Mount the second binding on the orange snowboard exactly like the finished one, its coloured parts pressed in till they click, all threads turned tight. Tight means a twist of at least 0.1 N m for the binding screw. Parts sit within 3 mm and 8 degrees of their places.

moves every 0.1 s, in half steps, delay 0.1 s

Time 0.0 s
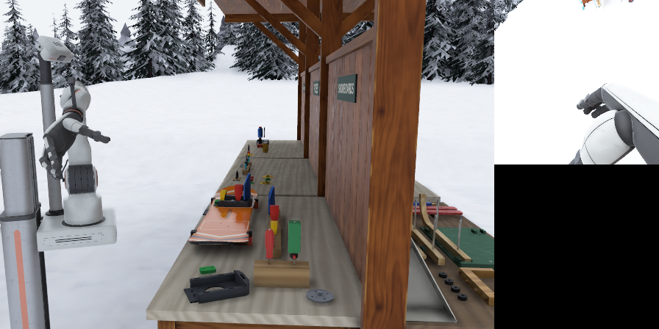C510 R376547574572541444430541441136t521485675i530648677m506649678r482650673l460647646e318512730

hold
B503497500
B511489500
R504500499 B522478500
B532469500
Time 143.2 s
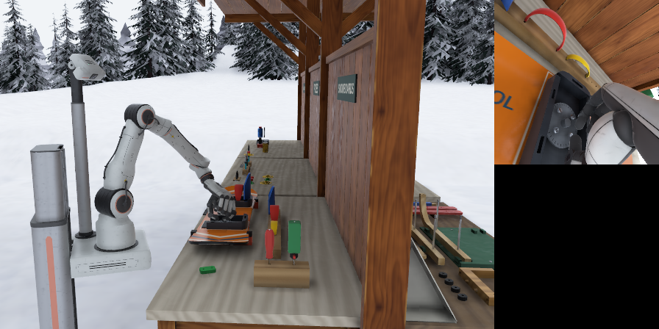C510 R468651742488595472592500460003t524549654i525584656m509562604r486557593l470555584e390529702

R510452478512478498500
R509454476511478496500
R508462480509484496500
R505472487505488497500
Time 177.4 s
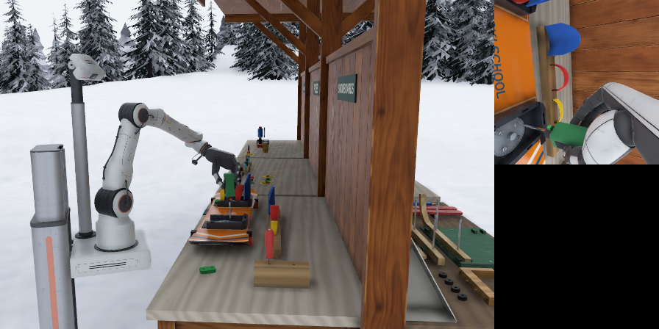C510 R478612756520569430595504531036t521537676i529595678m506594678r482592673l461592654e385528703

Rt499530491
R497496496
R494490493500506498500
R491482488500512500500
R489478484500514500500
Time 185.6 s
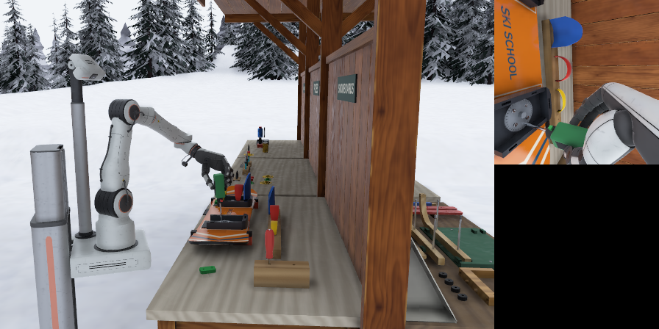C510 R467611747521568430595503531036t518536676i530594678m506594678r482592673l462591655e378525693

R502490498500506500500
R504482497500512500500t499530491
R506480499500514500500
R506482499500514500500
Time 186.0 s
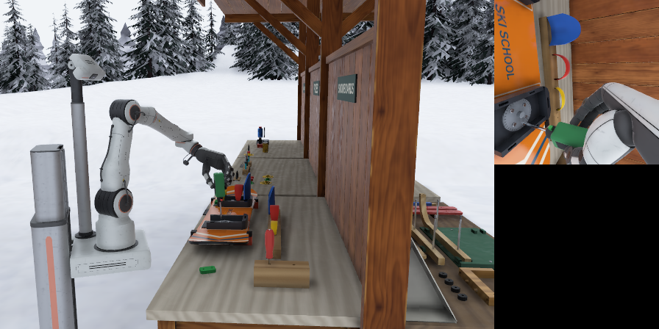C510 R468610747518568429596503527036t518536676i530594678m506594678r482592673l462591655e379525694

R506484499500514500500
R504484497498512500500
R504486497498510500500t498530491m500491496
R504488497500512500500
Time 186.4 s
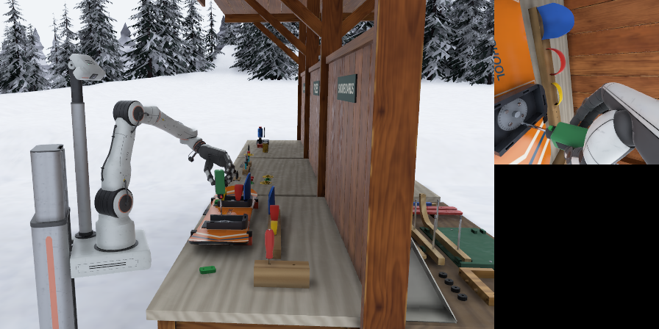C510 R468606747509568427599503516036t517536676i530594678m506594678r482592673l461591655e382527699

R504488499500512500500
R504488499500510500500
R504486497500510500500
R504488497500510500500
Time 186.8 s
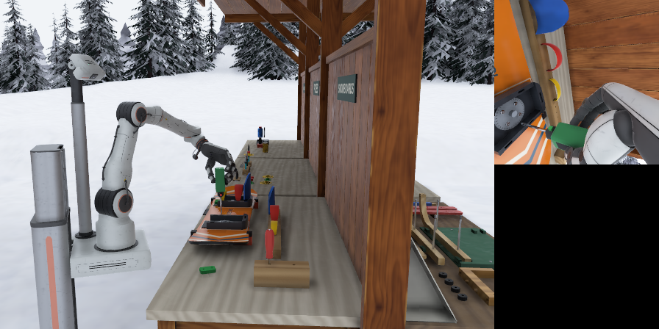C510 R469604747503569427600503507036t516536676i529594678m506594678r482593673l461591655e384528702

Rt498530491i500483495
R502496498498502498500
R499496496
hold
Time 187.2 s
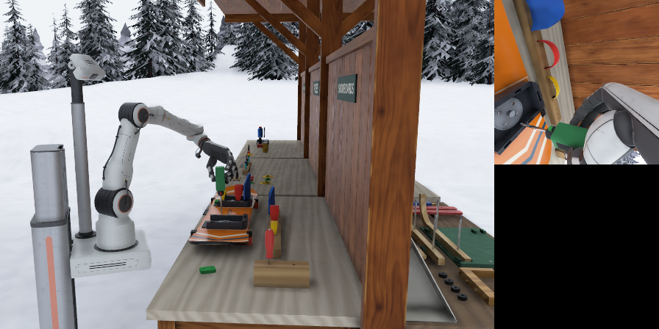C510 R470603747500568427600503503036t516536676i530594678m506594678r482593673l461591655e385529703

hold
Rt497530491l501499500
hold
hold
R495512503498500502500
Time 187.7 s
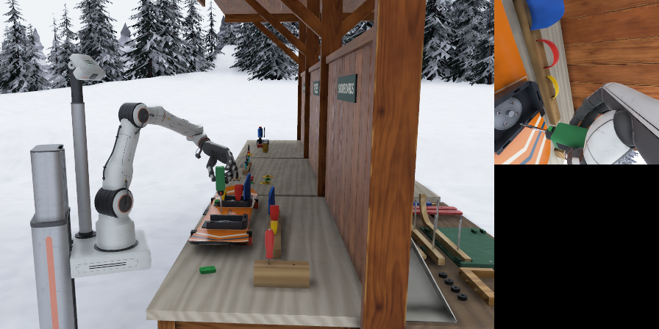C510 R469603747500568427600503503036t515536676i530593678m506594678r482593673l462592655e385528703

R489528506
R488536509496500503500
R489532506
R496524499
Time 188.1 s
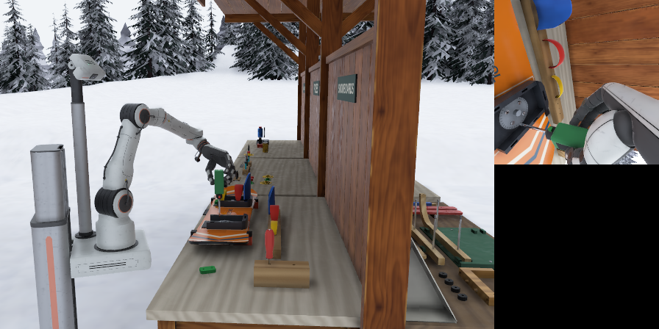C510 R468609748499566425600505503036t515536676i530593678m506594678r482593673l462592655e386530706

R500516492
R502506491
hold
Rt497530491m501491497l501498499
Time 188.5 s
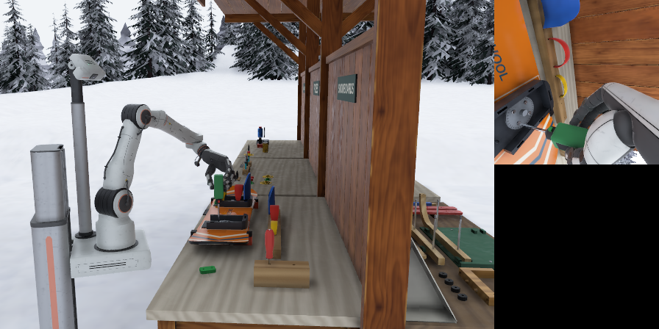C510 R468613748499566425600505503036t515536676i530593678m506594678r482593673l462592655e386530706

hold
hold
hold
R501498496t496530491l501499500
R503500493
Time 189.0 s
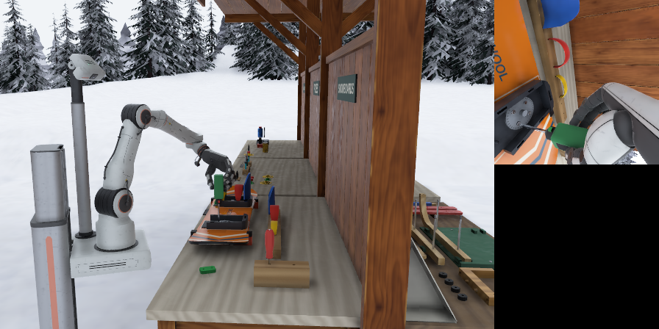C510 R468613748499567425600505503036t515536676i530593678m506594678r482593673l462592655e386530706

R501502494
R501502494
R501502494
R501506496
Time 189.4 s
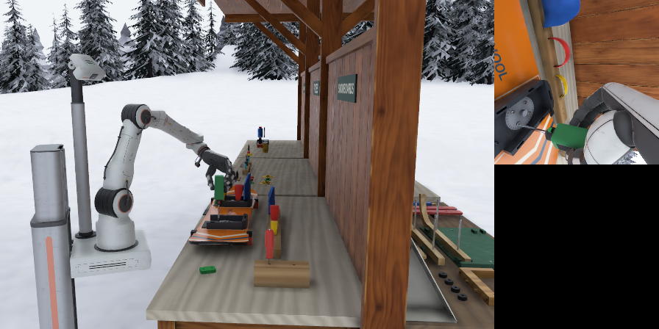C510 R468614747499566425600505503036t514536676i530593678m506594678r482594673l462593655e387530706

R500512498
R498516498t498531491i499485496
R496518499
R495518497
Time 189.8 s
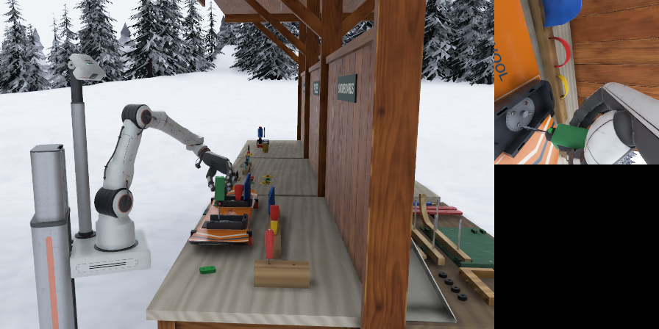C510 R469615747500566425600504503036t512535676i530592677m506593678r482594673l462593655e387530707

Rt512533491l500499500
hold
hold
hold
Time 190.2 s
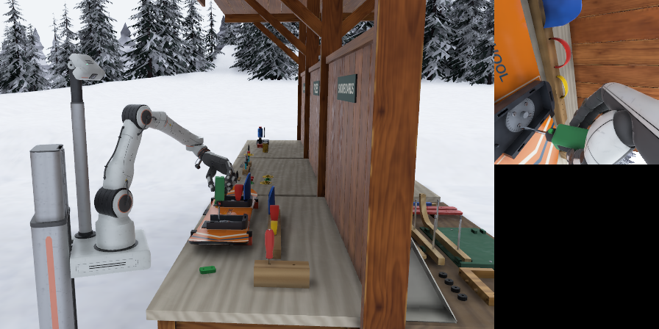C510 R469615747500566425600504504036t513535676i529592677m506593678r482594673l461594655e387531707

hold
hold
hold
hold
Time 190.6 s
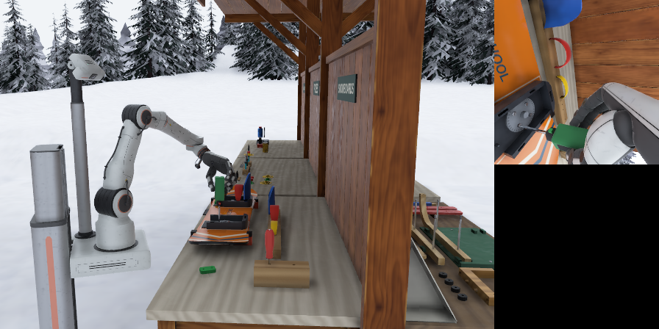C510 R469615747500566425600504504036t513535676i529592678m506593678r482594673l461593655e387531707

hold
hold
hold
hold
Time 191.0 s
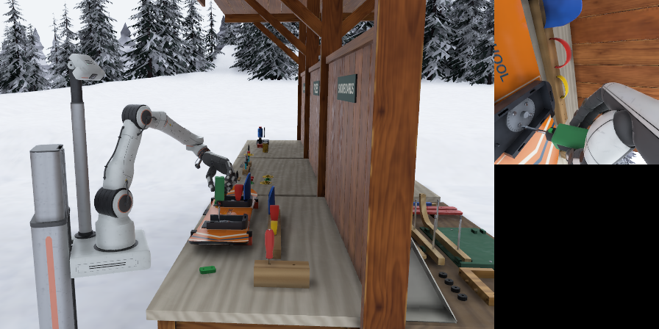C510 R469615747500566425600504504036t513535676i529592678m506593678r482594673l461593655e387531707

hold
hold
hold
hold
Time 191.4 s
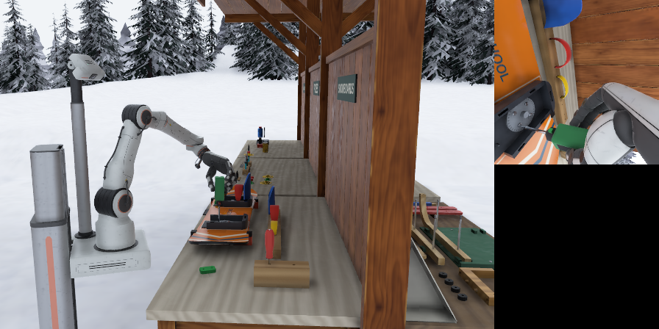C510 R469615747500566425600504504036t513535676i529592678m506593678r482594673l461593655e387531707

R494504493500498502500
R493494495500494502500
R493492495500488500500
R493494495500482500500t506532491i499484495l500498500
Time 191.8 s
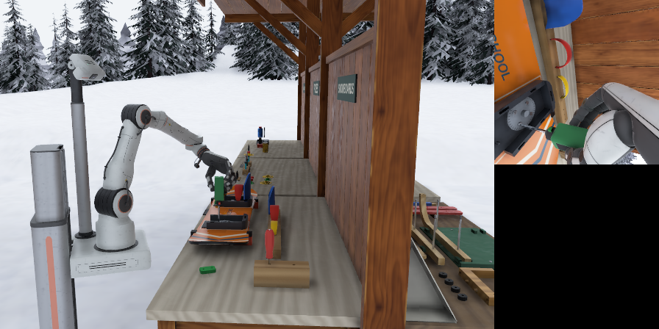C510 R468615747502566425600505507036t518536676i530594678m506593678r483592673l461593655e385529705

R493494497500480500500
R493494497502480500500t502531491i499482495
R493494497502480500500
R493492497500482500500
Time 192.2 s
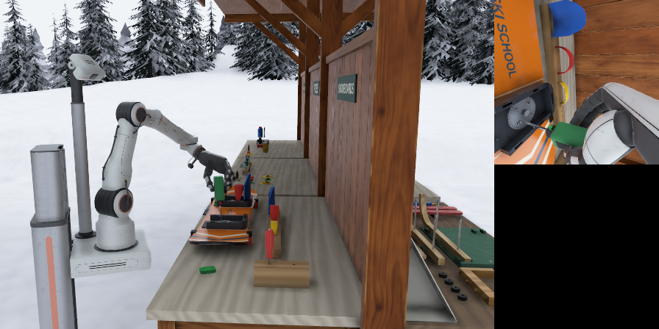C510 R467614747513566426597505522036t519536676i530594678m506593678r483591673l461591655e381527699

R495488497500486500500t500531491i500482494
R498482498502492500500
R498486498
R500494498500500500500
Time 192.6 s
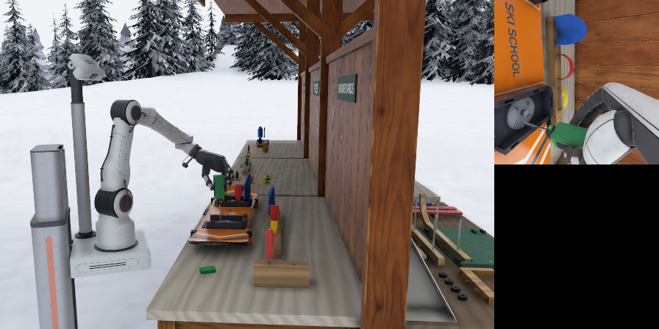C510 R467612747519566428595505530036t518536676i530594678m506593678r483592673l461591655e379525695

R500498498
Rt500531491
R500496498
R502490498500506500500t499531491
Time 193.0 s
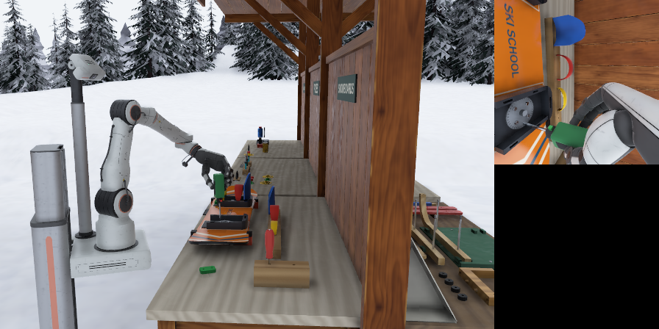C510 R467611747519566428595505530036t517536676i530594678m507594678r483592673l461591655e379525695

R504484497500512500500
R506484499500514500500
R506482499500514500500
R505484497500512500500t499531491i499483495
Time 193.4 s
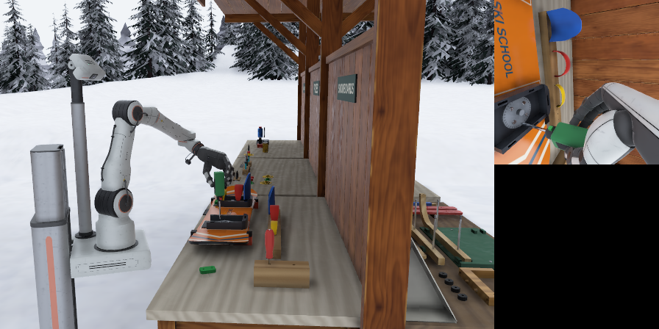C510 R468609747513567427597505522036t517536676i530594678m507594678r483592673l461591655e380526697

R505486497500512500500
R504488497500512500500
R504488499498512500500
R504486499498512498500t498531491
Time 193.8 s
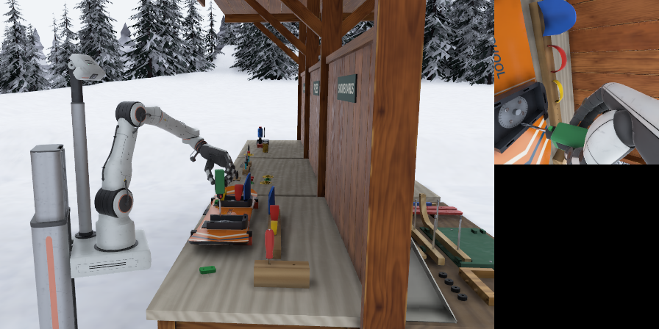C510 R468606747506567426599506513036t516536676i530594678m506594678r483593673l461591655e383527700

R504486499500510498500
R504488497500510500500
R504488497500510500500
Rl501498499
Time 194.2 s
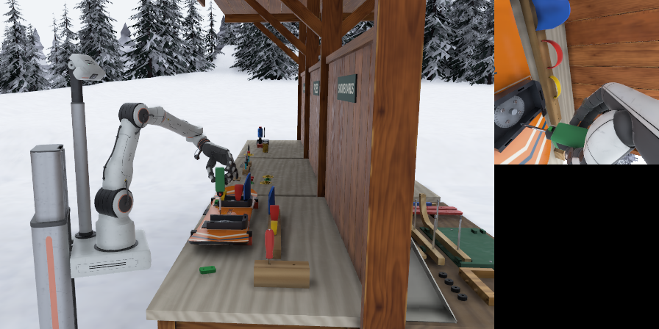C510 R469604747500567425600505505036t515536676i530593678m506594678r483593673l461592655e385529703

R500496498
hold
Rt498531491l501499500
hold
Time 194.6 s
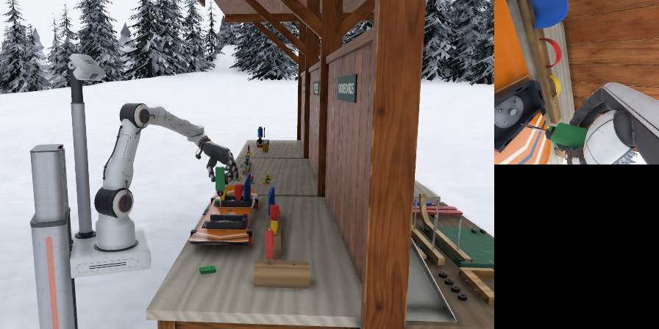C510 R469604747499567425600505503036t515536676i530593678m506594678r483593673l462591655e386529704

hold
R494510501
R489524506
R488532509
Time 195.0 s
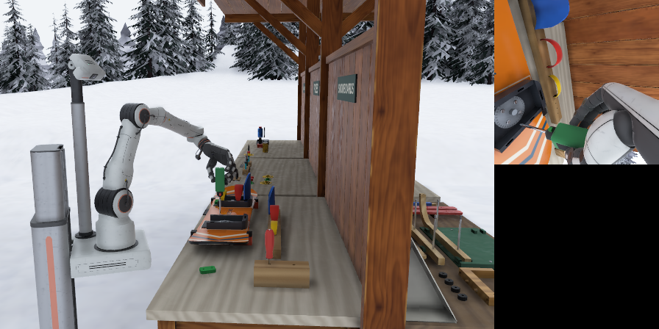C510 R468607748499567425600505503036t515536676i530593678m506594678r483593673l462592655e386529705

R489528506
R493522497t497531491l501499500
R500512492
R502504491
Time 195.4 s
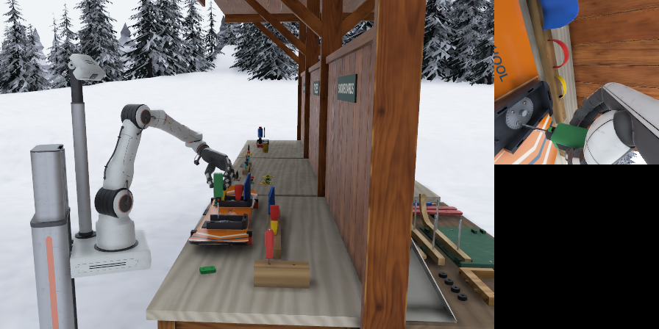C510 R467612748499566425600505503036t514536676i530593678m506593678r483593673l462592655e386530707

hold
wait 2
R502498500
R504500501
R504500499
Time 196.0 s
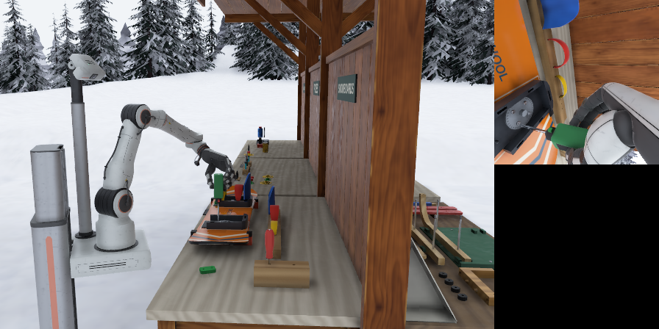C510 R468612748499567425600505503036t514535676i530592678m506593678r483593673l462593655e386530706

R501500496
R501502494
R501504494
R501508494
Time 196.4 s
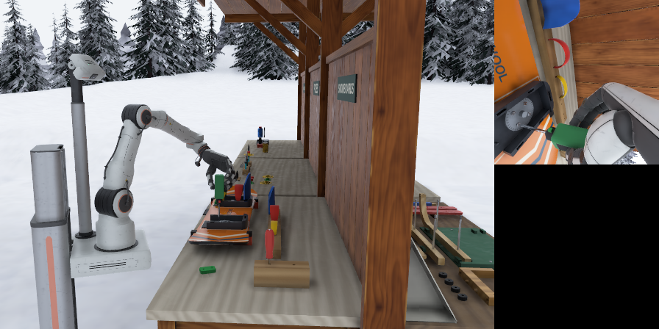C510 R468613748499566425600505503036t514535676i530592678m506593678r483593673l462593655e387530707

R499514496
R499516496
R499518496
Rt500531491i500486496
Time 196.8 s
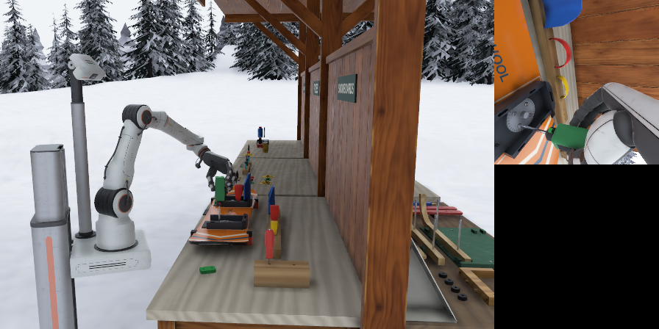C510 R469615748500566425600504504036t511535676i530591677m506593678r482594673l461593655e387531708

Rt513533491l500499499
hold
R497512495
hold
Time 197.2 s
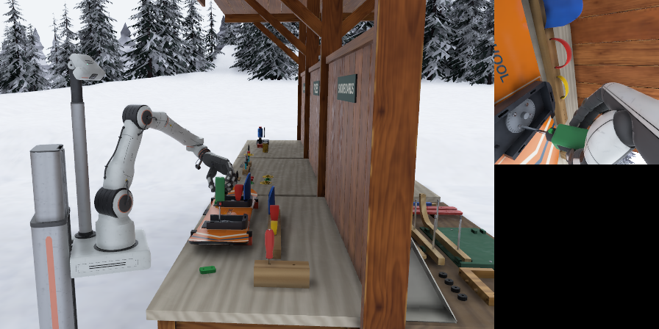C510 R469616748500566425600504504036t513535676i530591677m506593677r482594673l462593655e387531708

hold
hold
Rt511534490i499489497m500494498r500495499l499500500
hold
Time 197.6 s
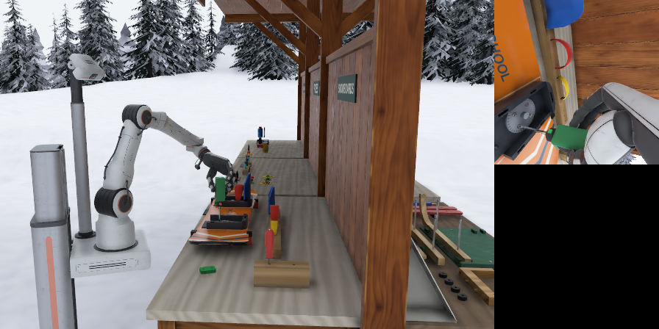C510 R469616747501566425600505506036t512534676i530590677m506592677r483594673l462593654e387531707

hold
R493500495502502502500
R489492494502496502500
R489490494502492500500
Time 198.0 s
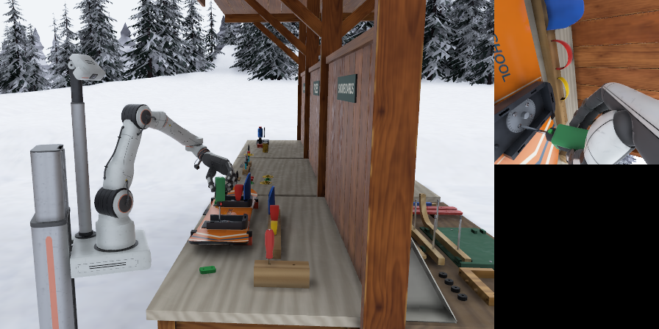C510 R469616747502566425600505508036t513534676i530591677m506593677r482594673l461594655e387530707

R489490496500488500500
R491490498500486500500t507533491i499486496m500492498l500499500
R491492498502484500500
R493492497502482500500t504531491i499483495
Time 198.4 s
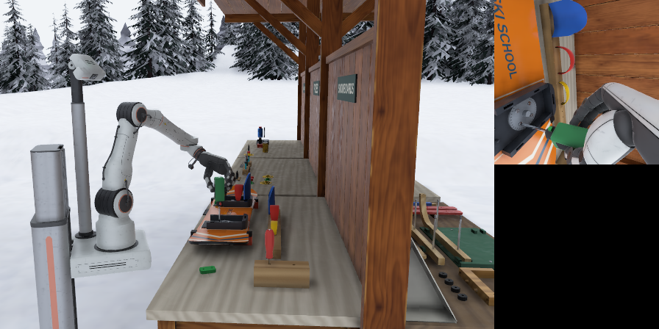C510 R468615747511566426598505519036t517536676i530594678m506594678r483593673l461593655e383528702

R493490497500482500500
R495486497500488500500t502530492m500491497r500495498
R498484498
R500486498t501530492
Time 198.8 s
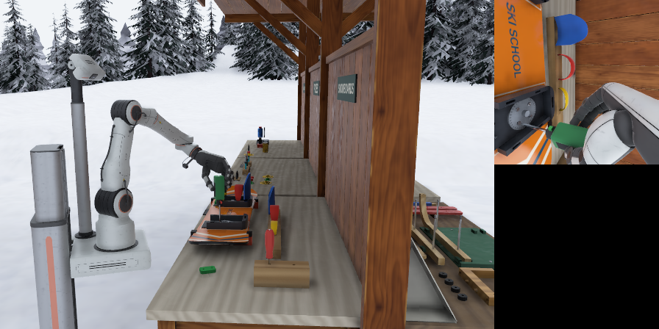C510 R467613747519566428595505530036t517536676i530594678m506594678r482593673l461593655e379526696

R500494498500500500500t500530491
hold
hold
R503476493500506500500
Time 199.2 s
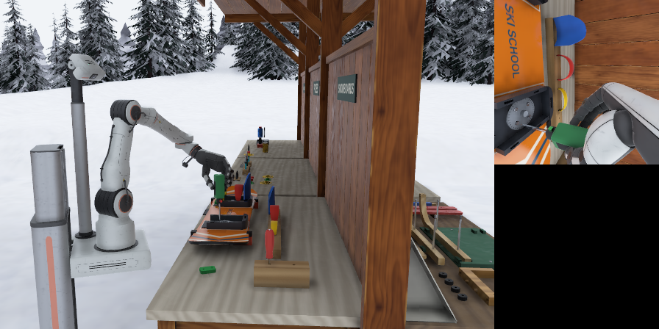C510 R467612747519567428595505530036t516536676i530594678m506594678r482593673l461593655e379525695

R510456481500512498500t499530491m500491497r501496499
R528450455500512500500
R544456428500508500500
R551464412500506500500
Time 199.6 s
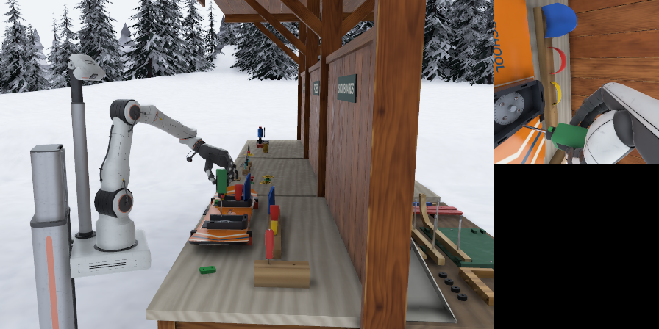C510 R471604741514567427597505524036t515536676i530594678m506594678r483594673l461593655e379525693

R552472407500506498500
R554480407500506498500t498530491
R553486409498506498500
R554488405498506498500
